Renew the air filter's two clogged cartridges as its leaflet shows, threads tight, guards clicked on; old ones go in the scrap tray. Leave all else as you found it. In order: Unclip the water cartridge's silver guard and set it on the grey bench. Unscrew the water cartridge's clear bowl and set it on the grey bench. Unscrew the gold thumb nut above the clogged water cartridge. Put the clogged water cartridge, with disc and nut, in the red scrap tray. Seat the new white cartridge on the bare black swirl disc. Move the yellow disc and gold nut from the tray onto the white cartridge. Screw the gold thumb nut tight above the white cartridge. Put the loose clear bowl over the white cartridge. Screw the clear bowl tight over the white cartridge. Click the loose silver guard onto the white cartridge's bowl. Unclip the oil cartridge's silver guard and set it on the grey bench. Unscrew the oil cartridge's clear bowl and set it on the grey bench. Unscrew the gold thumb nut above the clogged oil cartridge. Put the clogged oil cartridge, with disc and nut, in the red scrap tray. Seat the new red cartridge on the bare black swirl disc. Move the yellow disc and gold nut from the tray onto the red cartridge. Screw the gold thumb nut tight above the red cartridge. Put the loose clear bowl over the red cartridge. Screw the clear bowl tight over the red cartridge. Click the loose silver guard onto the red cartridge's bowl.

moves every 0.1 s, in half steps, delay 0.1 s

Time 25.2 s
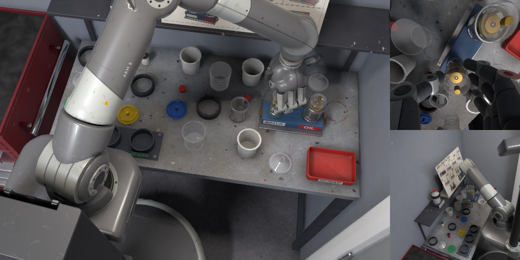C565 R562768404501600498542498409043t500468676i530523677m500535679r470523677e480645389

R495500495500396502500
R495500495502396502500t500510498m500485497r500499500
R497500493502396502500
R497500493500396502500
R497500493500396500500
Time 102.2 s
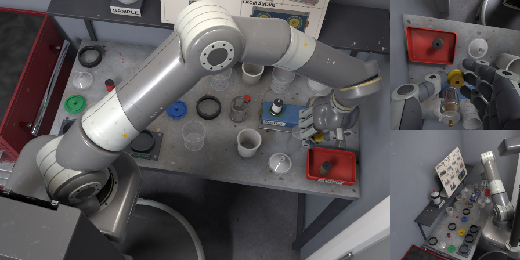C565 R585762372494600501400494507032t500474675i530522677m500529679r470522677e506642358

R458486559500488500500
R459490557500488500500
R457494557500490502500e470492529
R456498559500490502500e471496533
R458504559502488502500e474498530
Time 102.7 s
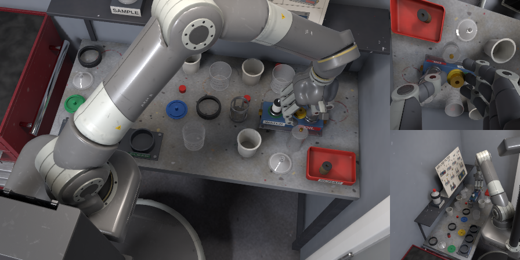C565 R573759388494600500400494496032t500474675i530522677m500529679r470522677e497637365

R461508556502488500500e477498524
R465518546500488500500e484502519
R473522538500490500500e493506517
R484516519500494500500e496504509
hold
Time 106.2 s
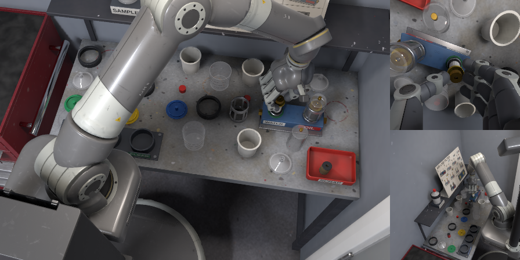C565 R563766403494600499401494484021t500479675i530520677m500524678r470520677e493640374

Rt500496501i500498501m500501500r500498501
Ri500497501r500498501
Rt500501500i500500499m500498500r500501500
Rt500507498i500499499m500495499r500499499
R500500500500508500500t500511497i500498499m500493499r500497499
R500500498500544500500t500510497i500497499m500494498r500496499
R499502496500582500500i500497499m500493498e490500508
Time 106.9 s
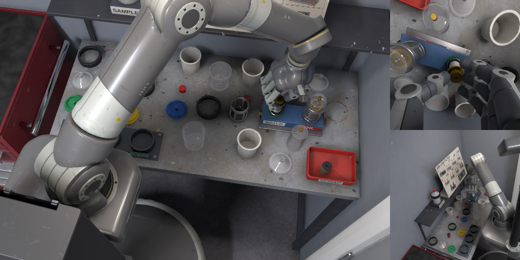C565 R563767403494600499401494487021t500480675i530516677m500524678r470517677e493640374

R496502497500600500500i500497499m500491497r500498499
R496500497500604500500
R496502497500604500500e483498515
R496500499500604500500r500499500
R496500499500604500500
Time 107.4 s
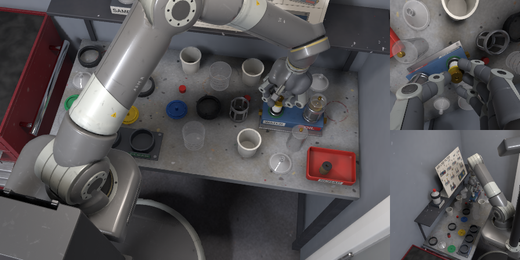C565 R563767402496600505429494570020t500481675i530513676m500524678r470513676e489640377

R496502499500602500500e477502522
R496500501500602500500
R498500502500604500500
R498500502498602500500e477510526
R498500502498600502500
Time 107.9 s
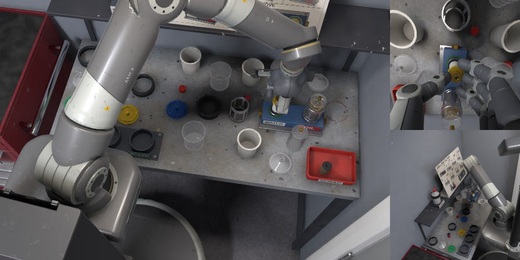C565 R562767402502600507520493598020t500481675i530513676m500524678r470513676e482641384

R500502502500600500500e464534550
R500502502500598500500e450556572
R500500502500574500500e458552559
R502500500500542500500e477534534
R502502498500526500500e483532527
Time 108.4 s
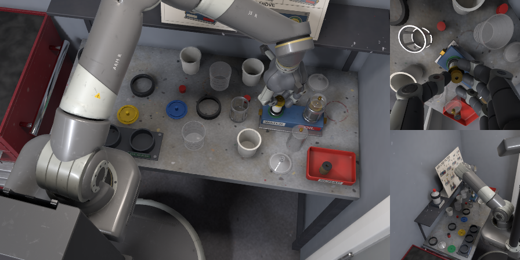C565 R562767402505600503588494547020t500481675i530513676m500524678r470513676e472650397

R500504498500520500500e471564547
R502500500e471568547
R502500500498502500500e485536524
hold
hold
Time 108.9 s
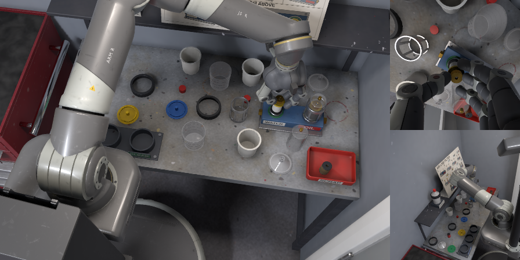C565 R562767403506600502595494532020t500481675i530513676m500524678r470513676e466662406

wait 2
Rt500504499m500495499
Rt500501500m500499500
Rt500499500i500501500m500501500r500502500
Rt500497500i500503500m500503500r500503500
Rt500496499i500505500m500504499r500505500
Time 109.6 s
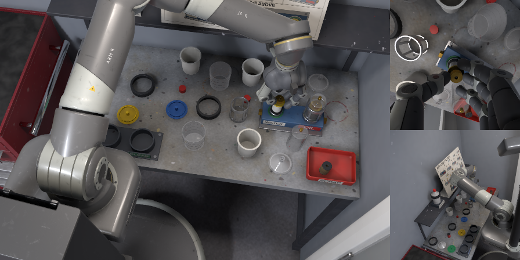C565 R562767403506600502594494532023t500479675i530513676m500525678r470513676e466662406

Rt500493500i500510501m500506500r500510501
Rt500493500i500510501m500503500r500510501
Ri500508501m500499500r500508501
Ri500505501r500505501
Ri500503501
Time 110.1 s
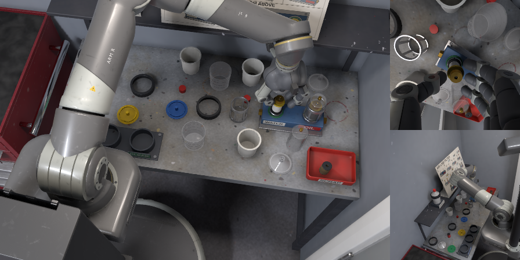C565 R562767402506600502594494532034t500471675i530524677m500529678r470525677e466662406

R500500500500482500500
R500500498500446500500m500499500
R502500498500420500500
R502500498500408502500
R502500498500402502500e518500493
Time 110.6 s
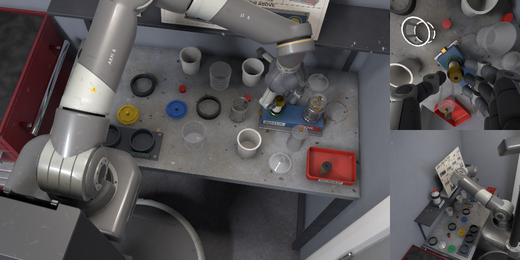C565 R562767402505600504571494570033t500471675i530526678m500527678r470527678e467661405

R504500499498400502500
R504500499496398501500
R502498498498398502500
R502498500498398500500
R502500500498398498500
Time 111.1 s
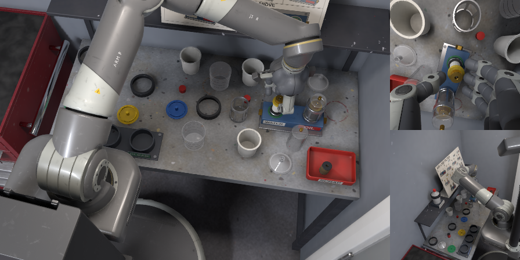C565 R563767402499600503482497598033t500471675i530526678m500527678r470527678e472661403

R500500502496400497500
R500498502496402497500
R500500502498404498500e497504504
R500500500498414500500
R500500500498450500500e506484489
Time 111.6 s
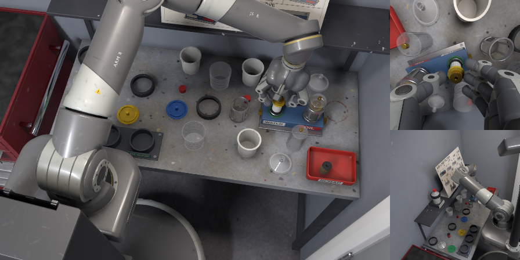C565 R563767402499600500410499543033t500471675i530526678m500527678r470527678e472660403

Re512468478
Re515466474
Re515466472
R500494500t500499500i500502500m500502500r500502500e513468474
R498474500e502470480
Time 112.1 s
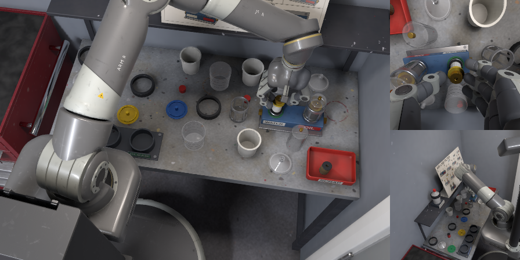C565 R563767402500600500405500530033t500471675i530526678m500527678r470527678e475654398

R496460499502500498500m500501500
R491468494506498491500
R488486486509496485500
R487494481510496481500
R485494481510498479500
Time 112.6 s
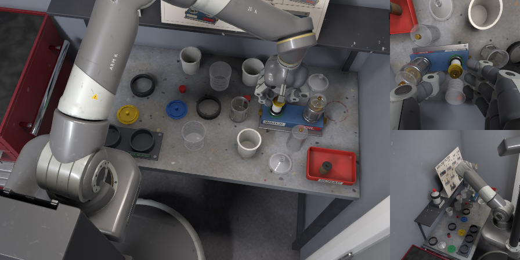C565 R561760400507600505404506529035t500470675i530528678m500528678r470528678e471645394

R483494483509498473500
R483494481506500467500
R481494482506502467500
R483494483506502467500
R487496483503502472500
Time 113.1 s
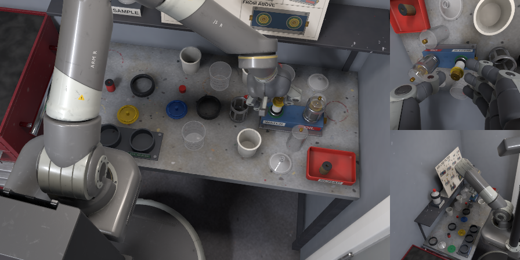C565 R558758396534593513409529530035t500470675i530528678m500528678r470529678e458634389

R490498488502502480500
R493498495503502484500
R491498492503502486500e502476470
R488500488503502486500e490490490
R488500488503502486500e470510521
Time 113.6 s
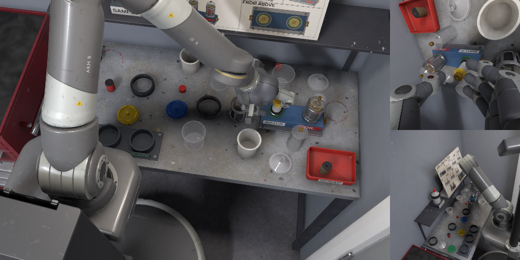C565 R555758393551585515416544533035t500470675i530528678m500528678r470529678e454626381

R491500492503502486500e458528541
R493500493503502486500e450538552
R495496493500502488500e455536542
R498496498492498499500
R500500500482494509500e551450436
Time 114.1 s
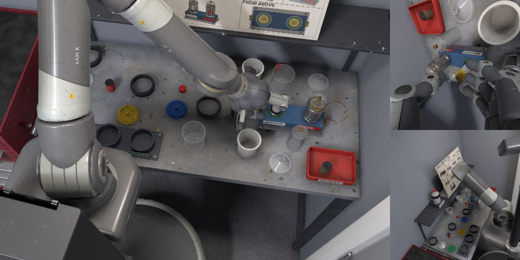C565 R553757390560579514422553534035t500470675i530528678m500528678r470529678e444632390

R505504497483496513500
R504502499490498510500
R501494504493496505500
R499496504493496505500
R500500498493498507500
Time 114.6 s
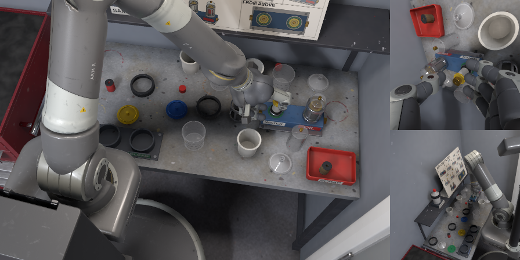C565 R553757390553585507417550525035t500470675i530528678m500528678r470529678e458621373

R504498499493498507500e553482433
R505496505495498507500
R506498509496500511500
R508502512499500516500
R512506512501500516500
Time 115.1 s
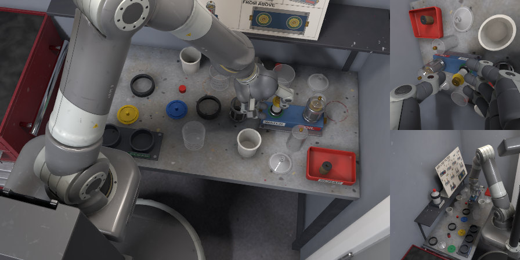C565 R555757391546589502413545521035t500470675i530528678m500528678r470529678e472617358

R512506514499500518500
R514506521498500524500
R520508524498502530500
R526510525500502535500
R523510527500502535500
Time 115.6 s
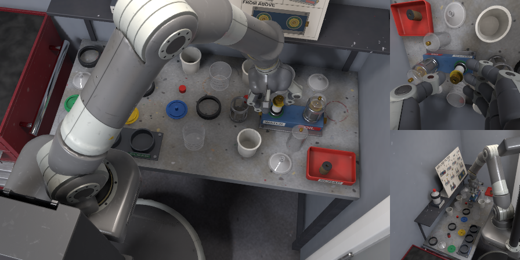C565 R559759396525597500406525522035t500470675i530528678m500528678r470529678e487622349

R523510529500502535500
R521512526500504533500
R515518515502502523500
R507524505504500513500
R500526498502500509500
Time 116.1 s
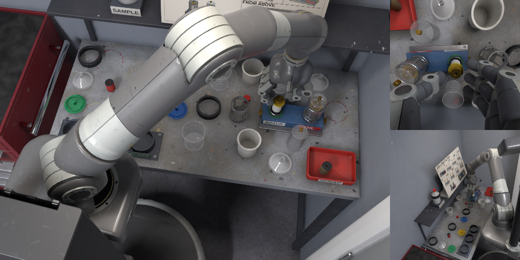C565 R563763402498600500403498523035t500470675i530528678m500528678r470529678e505635348

R500526498503508507500
R500518500502546502500
R500506498500588500500
R498498500500606500500
R498498498500608500500
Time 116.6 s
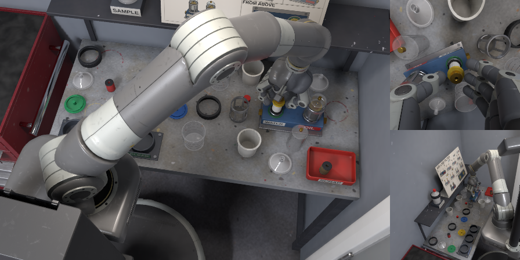C565 R563767402495600503423494564035t500470675i530528678m500528678r470529678e507638349

R498500498500608500500
R498498500500608498500
R496498501500608498500
R496500499500608500500
R500500500500608500500
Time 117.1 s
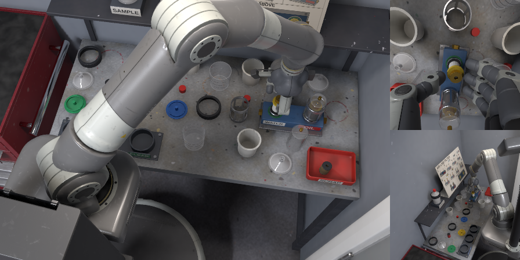C565 R563767402501600506517494598035t500470675i530528678m500528678r470529678e499634356

R498500500500608500500
R498500502500608500500
R498500502500608500500
R500500502500608500500
R500500502498600500500
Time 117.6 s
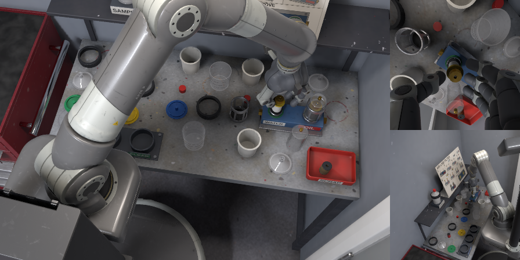C565 R562767402505600503594494535035t500470675i530528678m500528678r470529678e491634368

R500498502498562500500
R500500502500520500500
hold
R500500498
Rt500503500i500496500m500496500r500496500
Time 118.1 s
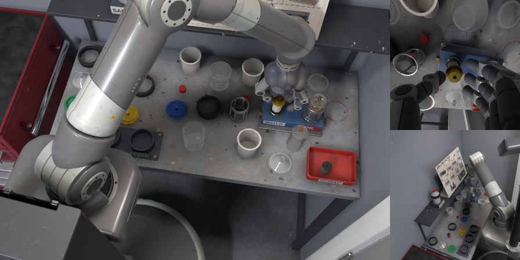C565 R563767402506600500600494497035t500470675i530528678m500528678r470529678e487636374

Rt500511500i500488500m500488500r500488500
hold
Rt500507500i500494500m500498500r500494500
Rt500501499i500501499m500499499r500501499
Rt500505498i500501499m500497498r500501499
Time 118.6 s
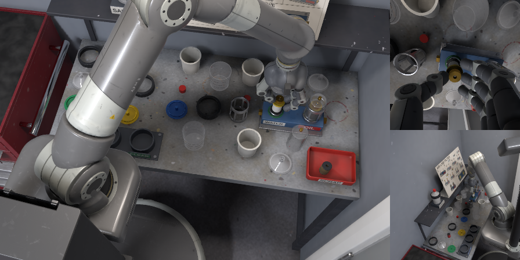C565 R562767402506600500600494497022t500477676i530518678m500522679r470518678e487635374

Rt500508497i500498499m500494498r500498499
R500500500t500508497
R498500500t500509497i500496499m500493498r500496499
Rm500492498
hold
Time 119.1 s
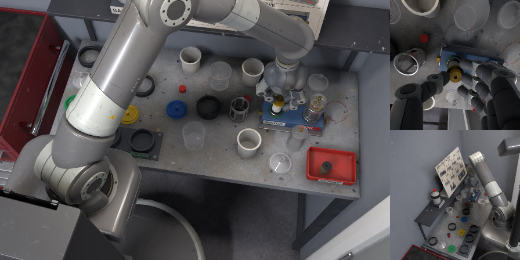C565 R562767402506600500600494497020t500478675i530516677m500522678r470516677e487635374

Rm500491498
Ri500499500r500499500
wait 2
R500500502500542500500
R500502502500586500500
R501502504500600500500
R504502503500600500500
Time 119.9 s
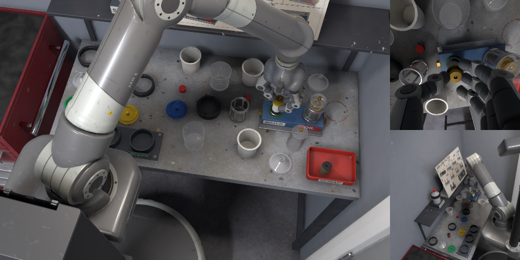C565 R562767403506600498590494457020t500478675i530515676m500522678r470515676e484637378

R504502503500600500500
R504502503498600500500
R506502501498598500500
R506502501500598500500
R506502499500600500500
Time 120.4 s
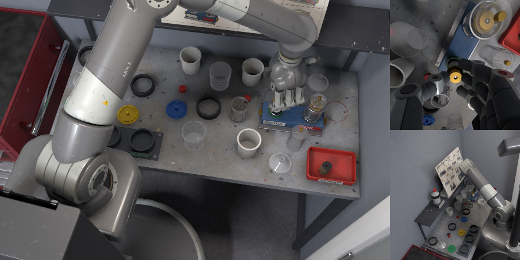C565 R562767403501600494517494402020t500478675i530515676m500522679r470515676e479646390

R506502499500600500500e498532524
R507502497500600500500
R507502495500600500500
R505502495500598500500t500508498i500499500m500490497r500499500
R505502495500600500500
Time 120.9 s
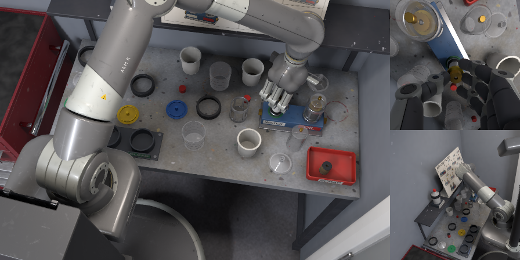C565 R563767403495600496429494430020t500479675i530514676m500522679r470515676e478655397

R503502494500600500500
R503502493498600500500m500488496
R501502492498600500500
R501502494500592500500t500505498m500491497
R499502494500556500500t500502499m500497499
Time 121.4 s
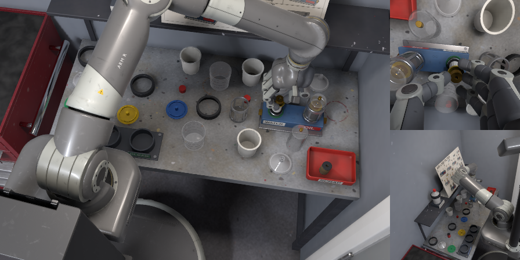C565 R563767403494600501402494518019t500480675i530514676m500523679r470514676e475664404

R499502496500518500500t500499500i500501500m500501500r500501500e492518511
R498502498500502500500t500498500i500503500m500502500r500503500
Rt500496500i500504500m500503500r500504500
Rt500495500i500505500m500504500r500505500
Rt500493500i500509501r500509501
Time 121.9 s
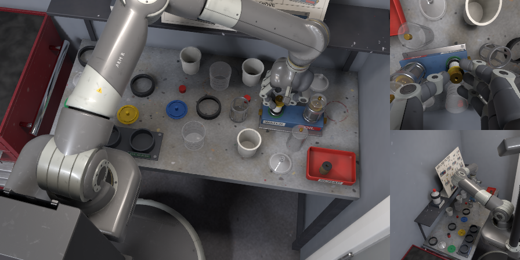C565 R563767402494600502406494534026t500477675i530517676m500526679r470517676e473668406

Ri500509501m500501499r500509501
Ri500507501m500499499r500507501
Ri500504501r500504501
hold
R500500500500492500500
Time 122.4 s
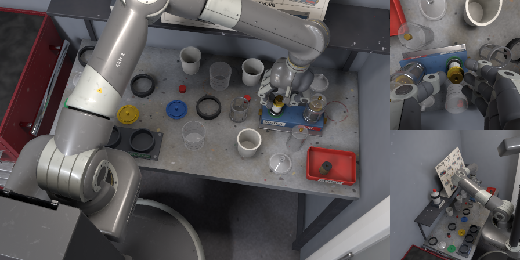C565 R563767402494600502406494534033t500471675i530526678m500527678r470526678e473668406

R500500500500454500500
R500500502500414500500
R500498502500394500500
R498498502500392500500
R498500502500392500500
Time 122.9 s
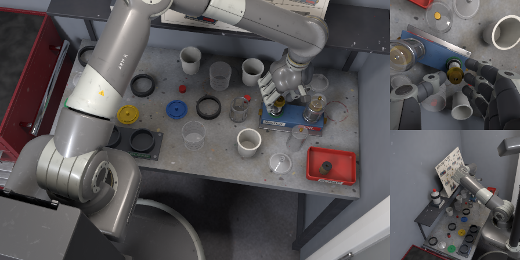C565 R563767403494600498405494469033t500471675i530527678m500527678r470527678e475662402

R498500502500392500500
R500498500500392500500
R498498502500392500500
R498500502500392500500
R498500500500392500500
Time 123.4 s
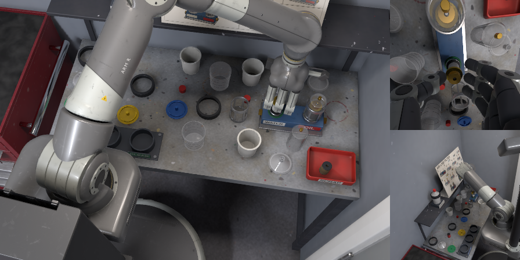C565 R563767403499600494480494402033t500471675i530527678m500527678r470527678e478652395

R498498500500394500500
R498498500500392500500
R498500498500392500500
R498500498500394500500
R498498498502392500500
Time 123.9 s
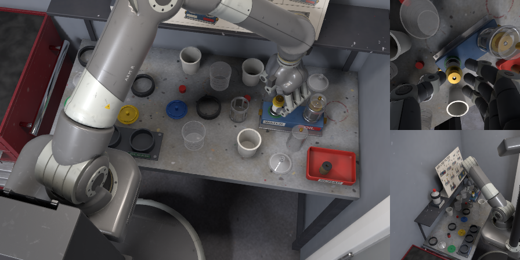C565 R563767403505600496574493434033t500471675i530527678m500527678r470527678e481642385

R498498498500392500500
R500498498500394500500
R498500498500392502500
R500500498500392500500
R500500498502392500500
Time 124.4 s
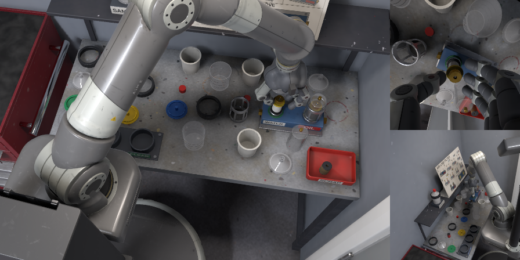C565 R562767402506600502595494531033t500471675i530527678m500527678r470527678e488635372

R500500498500392502500
R502500498500394502500
R502500500500392500500
R502500498500392500500
R500500498500392502500
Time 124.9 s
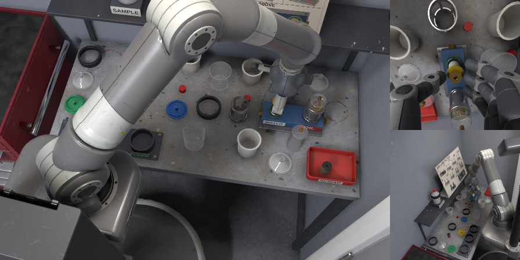C565 R563767402502600506521494598033t500471675i530527678m500527678r470527678e497634360

R502500500502392502500
R504500501502392500500
R502500500500392500500
R500500502500392500500
R500500502500392500500
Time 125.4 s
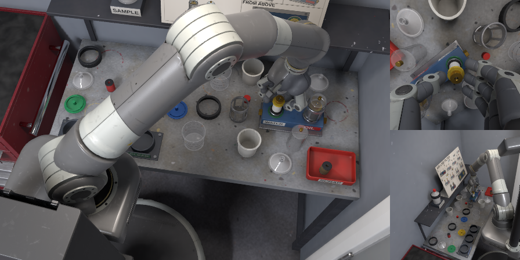C565 R563767402495600504426494567033t500471675i530527678m500527678r470527678e505637351

R502500500500392500500
R502500502500398500500t500503500i500496500m500496500r500496500
R500500502500420500500t500511500i500489500m500488500r500489500
R500500502500442500500i500489500r500489500
R500500500500454500500t500501500i500501500m500500499r500501500
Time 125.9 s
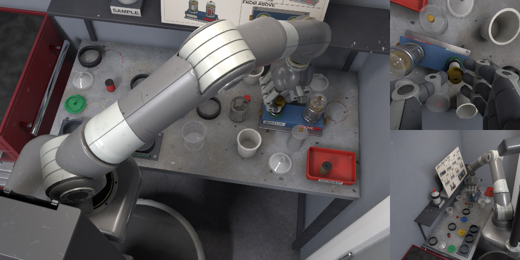C565 R563767403494600499402494483023t500476676i530521678m500522679r470521678e510641346

R500502500500456500500t500500499i500503499m500500498r500503499
R500502500500462500500t500504497i500502499m500497497r500502499e519514473
R502500502500480500500t500507497i500498499r500498499
Rt500508497i500496499m500494499r500495499
Rt500504499i500498500r500498500
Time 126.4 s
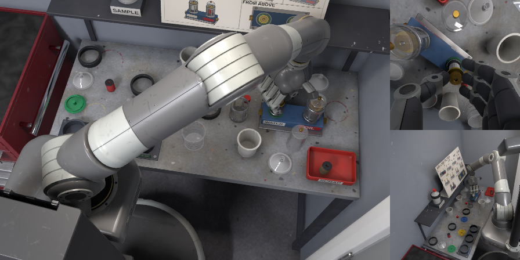C565 R564767403494600497411494454021t500479674i530520677m500523678r470520677e514644342

Rt500500501i500500501m500495499r500500501
R500498500
Rt500501500m500494499
R500500500500516500500i500499500r500499500
R500500498500560500500t500503499
